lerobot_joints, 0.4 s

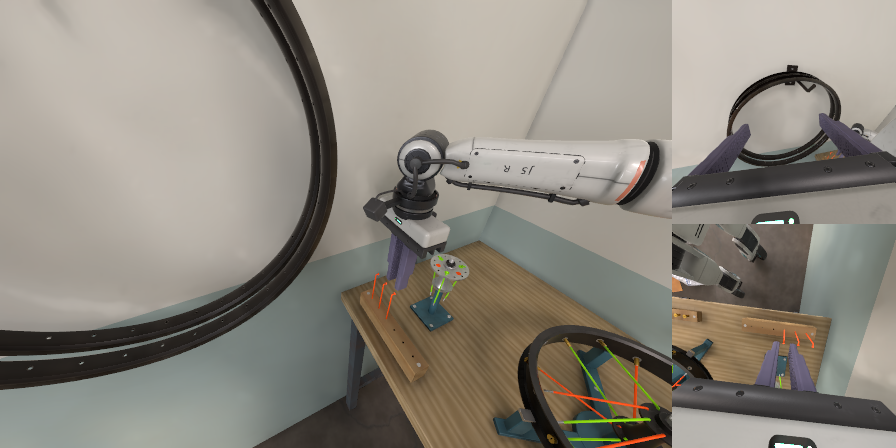R joints 107 26 -102 89 -75 86 -55, 486 -107 1032, -1 0 -100, 90 44 -1, 18. L joints 52 143 52 85 -46 113 -126, 74 289 1564, 93 14 -34, 23 -94 26, 128. Torso joints 404. Base. Head 3 34. Camera 158 4 1391, 82 4 -57, 5 -100 0
{"right_j1.pos": 106.5, "right_j2.pos": 26.0, "right_j3.pos": -101.7, "right_j4.pos": 89.3, "right_j5.pos": -75.0, "right_j6.pos": 86.4, "right_j7.pos": -55.1, "right_grip.pos": 14, "left_j1.pos": 51.5, "left_j2.pos": 143.3, "left_j3.pos": 51.5, "left_j4.pos": 85.2, "left_j5.pos": -45.8, "left_j6.pos": 112.8, "left_j7.pos": -126.3, "left_grip.pos": 100, "t1.pos": 404.1, "forward.pos": 0.0, "left.pos": 0.0, "turn_left.pos": 0.0, "pan.pos": 2.8, "tilt.pos": 34.4}

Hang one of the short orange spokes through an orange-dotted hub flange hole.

{"right_j1.pos": 104.5, "right_j2.pos": 26.0, "right_j3.pos": -102.4, "right_j4.pos": 90.1, "right_j5.pos": -76.7, "right_j6.pos": 84.2, "right_j7.pos": -55.2, "right_grip.pos": 14, "left_j1.pos": 51.5, "left_j2.pos": 143.3, "left_j3.pos": 51.5, "left_j4.pos": 85.2, "left_j5.pos": -45.8, "left_j6.pos": 112.8, "left_j7.pos": -126.3, "left_grip.pos": 100, "t1.pos": 404.1, "forward.pos": -0.1, "left.pos": 0.0, "turn_left.pos": 0.0, "pan.pos": 2.9, "tilt.pos": 34.4}
